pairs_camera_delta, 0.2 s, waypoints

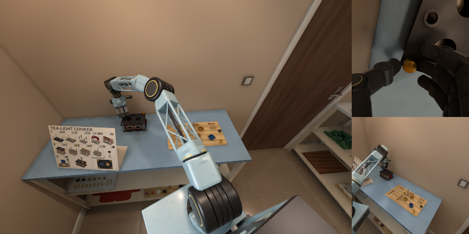R -439 -34 1119, 0 71 70, 37 65 -66, 29, tips 0 -27 176, 30 25 178, 0 25 178, -30 25 178. Base. Camera 1757, 0 -71 -70

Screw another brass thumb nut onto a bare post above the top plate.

position x=+0 y=+0 z=+0 rotation rx=+0.0 ry=-0.8 rz=-0.8 grip=+1 thumb thumb_x=+0 thumb_y=+0 thumb_z=+0 index index_x=+0 index_y=+0 index_z=+0 middle middle_x=+0 middle_y=+1 middle_z=+0 ring ring_x=+0 ring_y=+0 ring_z=+0 | base forward=+0 left=+0 turn_left=+0.0
